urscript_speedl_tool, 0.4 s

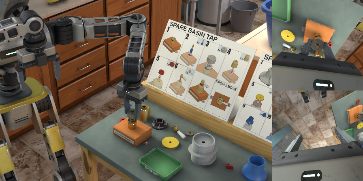R -314 711 1146, 0 100 0, 82 0 57, 110. L -15 939 1282, 0 100 0, -79 0 61, 41. Base. Camera 1052, 0 55 84, 100 0 0

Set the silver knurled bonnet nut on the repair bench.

speedl(in_tool([0.000, 0.000, 0.000, 0.00, 0.00, 0.00]), a=5) # right
rq_move(0) # right
speedl(in_tool([0.041, -0.049, -0.114, 0.00, 0.00, 1.40]), a=5) # left
rq_move(183) # left
set_base([0.000, 0.000, 0.000])
